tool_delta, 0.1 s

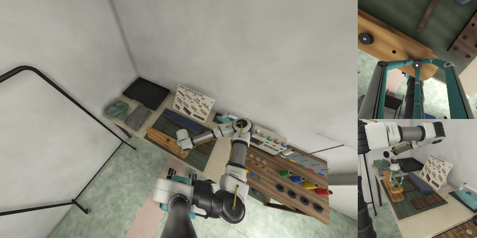R 25 1058 303, 0 100 -1, 86 -1 -51, 24, tips 0 -19 199, 15 8 200, -16 10 200. Base. Camera 1991, 0 87 49, 100 0 0

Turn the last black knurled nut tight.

R499499500500500529482t500516495i480489492m520488492
